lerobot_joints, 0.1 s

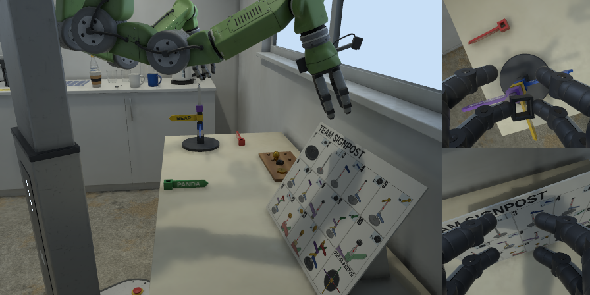R joints 45 -30 92 56 40 -119 130, 409 -524 348, 27 -27 -93, -70 -71 0, 33, tips 19 -25 147, 18 25 147, -18 24 147, -18 -25 146. L joints 4 -12 65 71 59 -136 84, 552 198 329, 31 -11 -95, -80 -57 -20, 33, tips 18 25 146, 18 -25 146, -18 -10 143, -18 23 148. Torso joints 833. Base. Camera -274 -991 538, 57 75 -34, 80 -60 0
{"right_j1.pos": 45.0, "right_j2.pos": -30.0, "right_j3.pos": 92.5, "right_j4.pos": 56.1, "right_j5.pos": 40.2, "right_j6.pos": -118.7, "right_j7.pos": 129.7, "right_grip.pos": 26, "right_thumb_x.pos": 18.6, "right_thumb_y.pos": -24.6, "right_thumb_z.pos": 146.6, "right_index_x.pos": 18.4, "right_index_y.pos": 24.6, "right_index_z.pos": 146.8, "right_middle_x.pos": -18.4, "right_middle_y.pos": 24.5, "right_middle_z.pos": 146.7, "right_ring_x.pos": -18.4, "right_ring_y.pos": -24.9, "right_ring_z.pos": 146.5, "left_j1.pos": 4.1, "left_j2.pos": -11.7, "left_j3.pos": 65.3, "left_j4.pos": 71.0, "left_j5.pos": 58.8, "left_j6.pos": -136.0, "left_j7.pos": 84.0, "left_grip.pos": 26, "left_thumb_x.pos": 18.4, "left_thumb_y.pos": 24.6, "left_thumb_z.pos": 146.4, "left_index_x.pos": 18.4, "left_index_y.pos": -24.5, "left_index_z.pos": 146.4, "left_middle_x.pos": -18.4, "left_middle_y.pos": -9.7, "left_middle_z.pos": 143.0, "left_ring_x.pos": -18.4, "left_ring_y.pos": 23.3, "left_ring_z.pos": 148.3, "t1.pos": 833.0, "forward.pos": 0.0, "left.pos": 0.0, "turn_left.pos": 0.0}

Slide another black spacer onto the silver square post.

{"right_j1.pos": 44.9, "right_j2.pos": -30.0, "right_j3.pos": 92.5, "right_j4.pos": 56.0, "right_j5.pos": 40.2, "right_j6.pos": -118.6, "right_j7.pos": 129.7, "right_grip.pos": 27, "right_thumb_x.pos": 18.6, "right_thumb_y.pos": -24.8, "right_thumb_z.pos": 146.5, "right_index_x.pos": 18.4, "right_index_y.pos": 25.0, "right_index_z.pos": 146.8, "right_middle_x.pos": -18.4, "right_middle_y.pos": 24.7, "right_middle_z.pos": 146.4, "right_ring_x.pos": -18.4, "right_ring_y.pos": -25.0, "right_ring_z.pos": 146.6, "left_j1.pos": 10.7, "left_j2.pos": -9.1, "left_j3.pos": 64.4, "left_j4.pos": 67.4, "left_j5.pos": 63.3, "left_j6.pos": -135.8, "left_j7.pos": 92.8, "left_grip.pos": 26, "left_thumb_x.pos": 18.4, "left_thumb_y.pos": 24.1, "left_thumb_z.pos": 147.1, "left_index_x.pos": 18.4, "left_index_y.pos": -24.7, "left_index_z.pos": 146.8, "left_middle_x.pos": -18.4, "left_middle_y.pos": -0.2, "left_middle_z.pos": 138.8, "left_ring_x.pos": -18.4, "left_ring_y.pos": 11.8, "left_ring_z.pos": 145.4, "t1.pos": 833.0, "forward.pos": 0.0, "left.pos": 0.0, "turn_left.pos": 0.0}
